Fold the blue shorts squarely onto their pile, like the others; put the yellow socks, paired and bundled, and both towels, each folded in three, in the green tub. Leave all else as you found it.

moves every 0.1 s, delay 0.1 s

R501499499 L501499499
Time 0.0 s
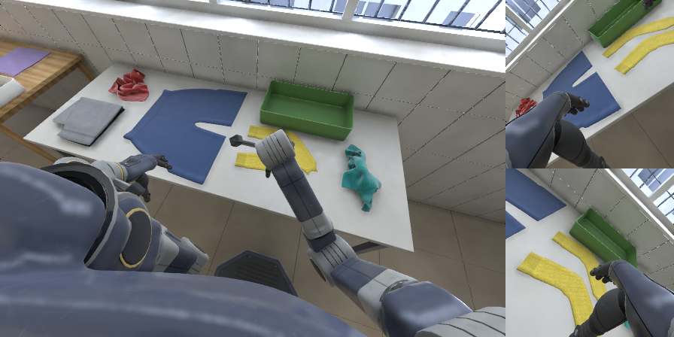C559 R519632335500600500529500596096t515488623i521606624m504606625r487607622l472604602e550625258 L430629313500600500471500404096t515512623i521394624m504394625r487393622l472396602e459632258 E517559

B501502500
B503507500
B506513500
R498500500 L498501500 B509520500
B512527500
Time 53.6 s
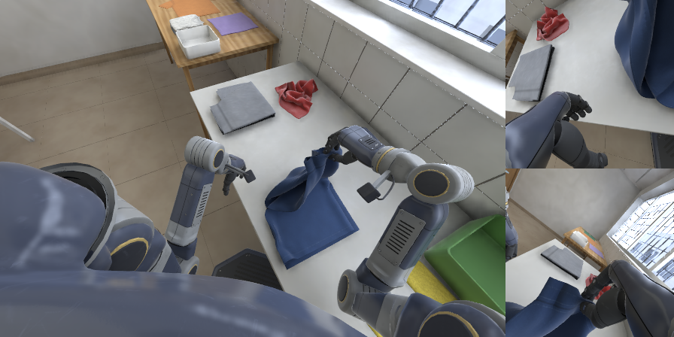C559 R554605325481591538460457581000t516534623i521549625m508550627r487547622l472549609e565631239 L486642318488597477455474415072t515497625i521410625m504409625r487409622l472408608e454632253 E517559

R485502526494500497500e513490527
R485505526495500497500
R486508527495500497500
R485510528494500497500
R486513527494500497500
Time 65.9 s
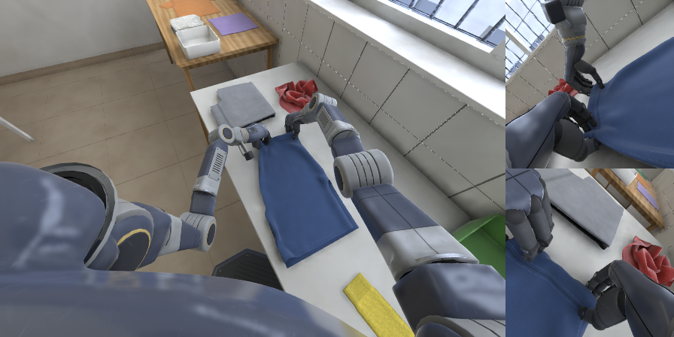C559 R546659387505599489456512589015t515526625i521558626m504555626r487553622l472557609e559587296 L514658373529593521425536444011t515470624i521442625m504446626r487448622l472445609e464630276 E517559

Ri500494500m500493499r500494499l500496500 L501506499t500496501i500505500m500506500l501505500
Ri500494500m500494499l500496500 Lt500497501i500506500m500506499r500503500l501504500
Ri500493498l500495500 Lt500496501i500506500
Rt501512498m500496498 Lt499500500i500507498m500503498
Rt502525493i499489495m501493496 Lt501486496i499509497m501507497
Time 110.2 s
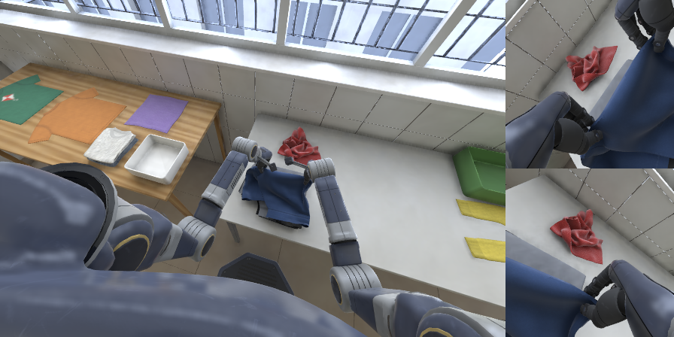C559 R559678341495599488540513591005t513532624i522550626m507552627r486550622l473549609e562630245 L513678354492599489438486423001t522464625i521445627m502451626r487453621l473451609e464630273 E517559

R505517515497500501500 L504517515498500503500
R504517514497500501500 L504517514497500502500
R504518513496500502500 L504518514497500502500
R504518513495500502500 L504518514497500503500
R504518513496500502500 L504518513496500504500
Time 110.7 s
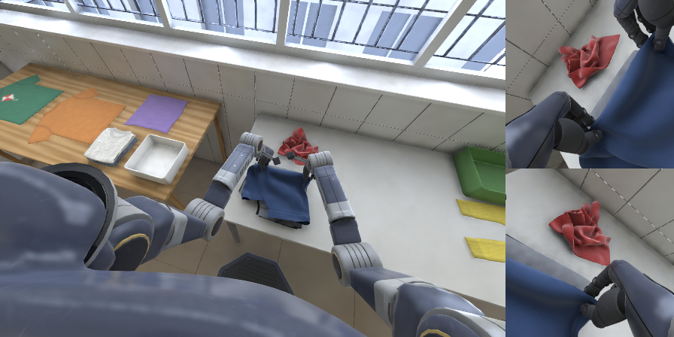C559 R561688349491598480539521589005t513532624i522550626m507552627r486550622l473549609e563626256 L515688363487598483439479424001t522464625i521445627m502451626r487453621l473451609e469626284 E517559

R504518512496500502500 L503518512496500503500
R503515509497500501500 L502515509498500502500
R501510506498500501500 L501510505499500502500
R500505501 L500505501
hold
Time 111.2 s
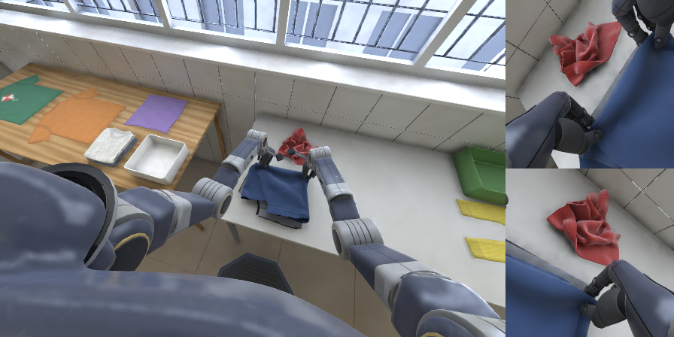C559 R563696355488596473539529587005t513531625i522550626m507552627r486550622l473549609e564619269 L517696369482596478440471425001t522464625i521445627m502452626r487453621l473451609e474619295 E517559

R500501498
hold
Rt506535486 Lt498466484m503510494
Rt504523492i498491496m497496496r500506501l498507501 L498502497t496478491i500512496m502502497r499492502l498493501
Rt503500499i500515502m497514500r500517501l497522502 Lt494503498i501492499m501483500r499480502l497479502
R500500498t503483500i500525501m498526499r501524500l499529500 Lt493521500i500477499m501475500r500473501l499472501
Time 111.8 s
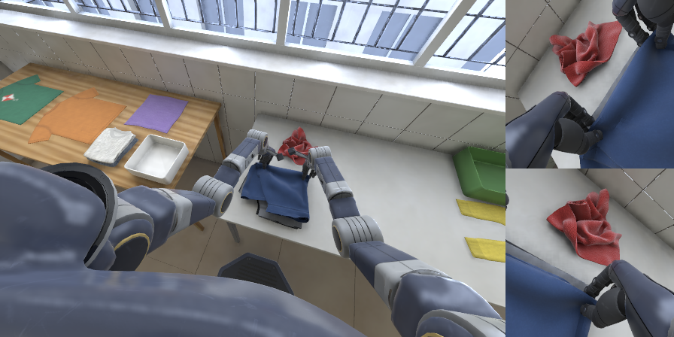C559 R563696355488596473539529587005t512531625i521550626m507552627r486551623l472550610e564618270 L517696369482596478440472425001t522464625i521445627m502451626r487451622l472449610e475619296 E517559

Rt503479500i500528499m499525499r500524499 Lt493526500i499478498m502476500r500475500
Rt501480499i500523497m499519498r501514498 Lt496523500i499481498m502487499r501486498
Rt500493500i500510499m500508499r501507499l502506499 Lt499508500i500493499m501492499r501493498l502493498
Rt500499500i500502500m500502500 Lt500501500
Rt500503501i500498501m500499501 Lt501498500i500501500
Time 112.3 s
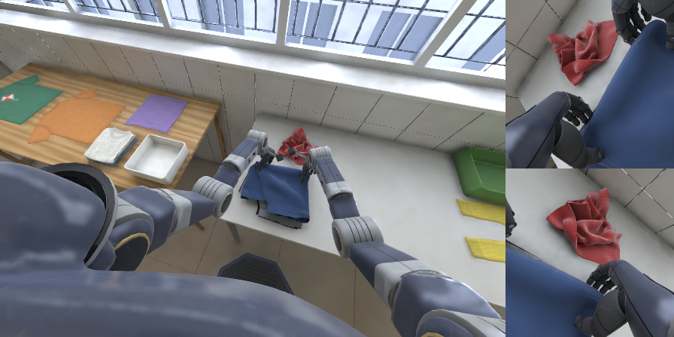C559 R563696355488596473539529587057t515511624i521582625m504582625r487580622l472580610e564618269 L517697369482596477440471425053t514489624i521419625m504423626r487421622l472421610e474619295 E517559

Rt500502500l500501500
hold
L500498499t500499500
R500498499
hold
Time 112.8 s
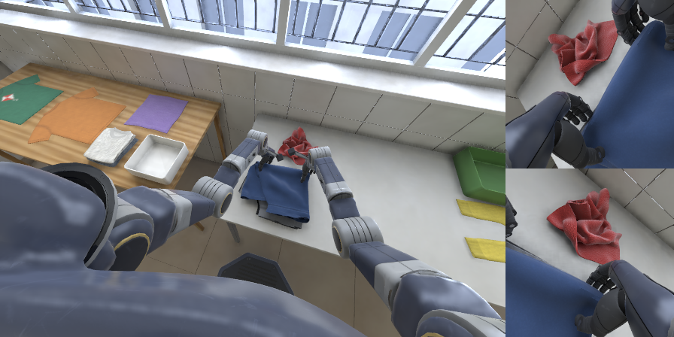C559 R563696355488596473539529587053t515513624i521581626m504581626r488581622l473583609e564619269 L517696369482596477440471425052t515487624i521419625m504420625r488419621l473417609e474619295 E517559

L499498498
R499498498
L500498499
R500498499 L500498499
hold
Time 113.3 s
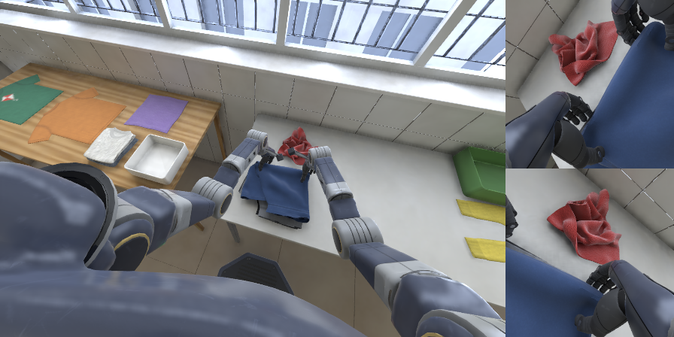C559 R563696355488596473539529588053t515513624i521581626m504581626r488581622l473583609e564619269 L517696369482596477440471425052t515487624i521419625m504420625r488419621l473417609e474619295 E517559

R500498499 L499498499
hold
R500498499
R500497500 L500497499
R501493504 L501493504
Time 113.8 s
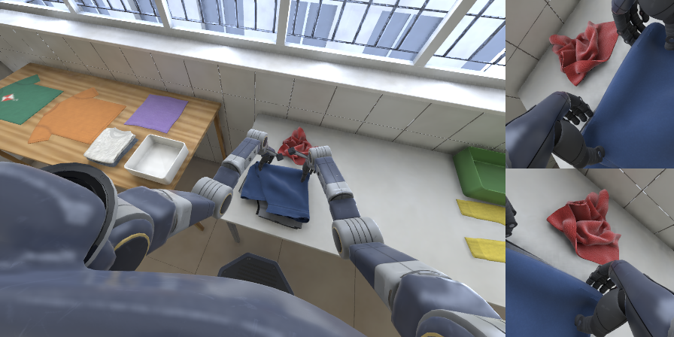C559 R563695355488596473539529587053t515513624i521581626m504581626r488581622l473583609e564619269 L517695369482596477440471425052t515487624i521419625m504420625r488419621l473417609e474619295 E517559

R502487508 L502487508
R502478504503498498500 L500478506502497498500
R501470498506497497500 L497470499505495496500
R501467492508497497500 L494467493507494495500
R501467489508496497500 L493467491507494495500
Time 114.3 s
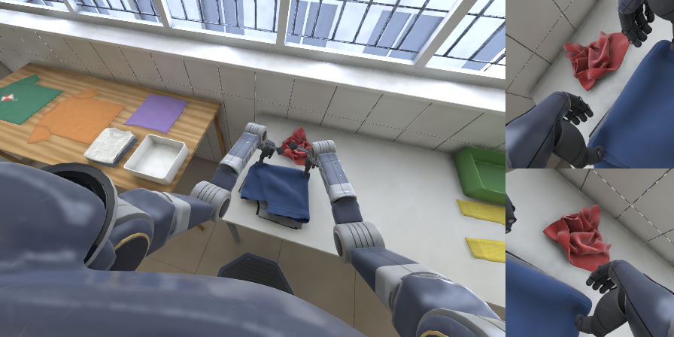C559 R564684356491597479537523590053t515513624i521581626m504581626r488581622l473583609e564620266 L516685371487597482443477421052t515487624i521419625m504420625r488419621l473417609e473621292 E517559

R503470488506497497500 L492470491506494496500
R505473488505498498500 L490473493505495497500
R508476486505498499500 L488475493504495498500
R509476483505498499500 L486476491504495498500
R510476480504498498500 L484476488504496498500
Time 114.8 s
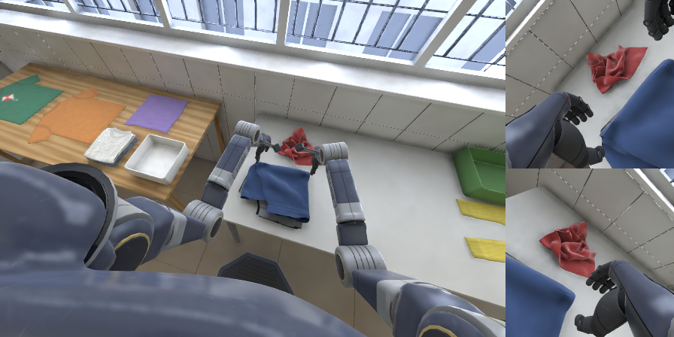C559 R567669351496599491533510594053t515513624i521581626m504581626r488581622l473583609e565627254 L512669367495599492450490414052t515487624i521419625m504420625r488419621l473417609e468627281 E517559

R512477478504498498500 L482477487504496498500
R514479476505498499500 L480479487504496498500
R516480475505498499500 L478480486504496498500
R518482472504499498500 L476481485504496498500
R519483470504499498500 L474483484504495498500
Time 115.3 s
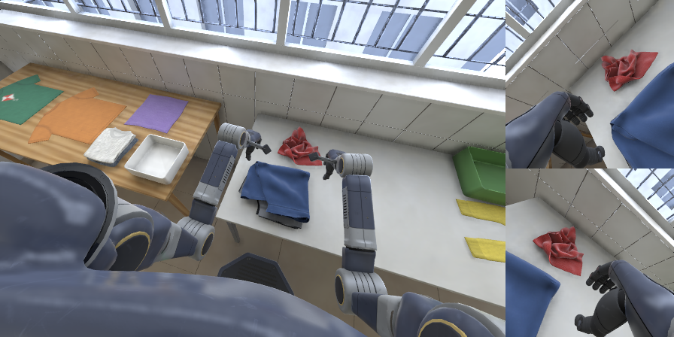C559 R575657339500600500530500595053t515513624i521581626m504581626r488581622l473583609e563631241 L501657361499600500457500410052t515487624i521419625m504420625r488419621l473417609e462631271 E517559

R520485468504498499500 L473485483504495498500
R521487468504498499500 L473487482504496498500
R517490473504499499500 L477491485504497498500
R512494481503499499500 L483494490503498499500
R507498490 L491497495
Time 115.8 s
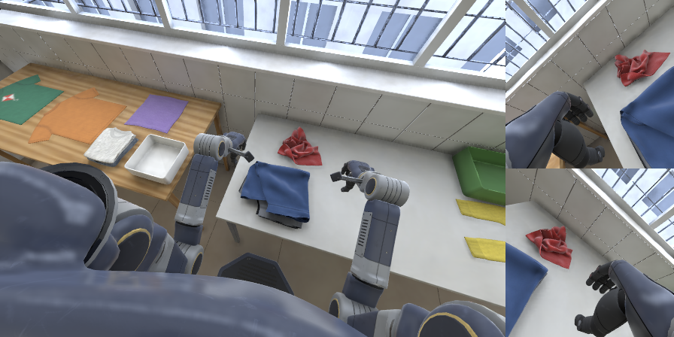C559 R586650324502600508527492596053t515513624i521581626m504581626r488581622l473583609e557633228 L488651354503600508464508407052t515487624i521419625m504420625r488419621l473417609e456633259 E517559

hold
hold
hold
hold
hold
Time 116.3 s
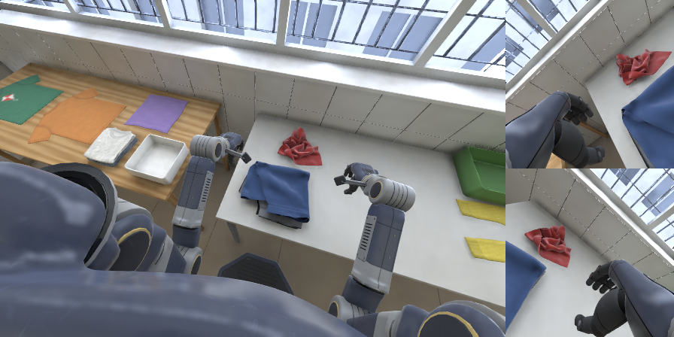C559 R587650322502600508527491596053t515513624i521581626m504581626r488581622l473583609e556633226 L486650353503600508465509407052t515487624i521419625m504420625r488419621l473417609e456633256 E517559

R499499498
R499499498 L499500498
hold
L500499499
hold
hold
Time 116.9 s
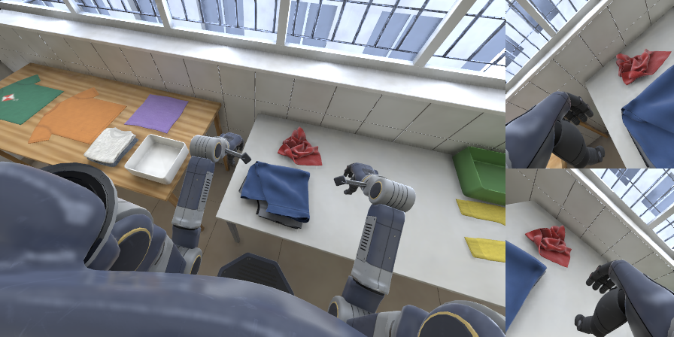C559 R587650322502600508527491596053t515513624i521581626m504581626r488581622l473583609e556633226 L486650353503600508465509407052t515487624i521419625m504420625r488419621l473417609e456633256 E517559

B503498500
B513492502
B526484504
B538477505
L506502504 B545473505
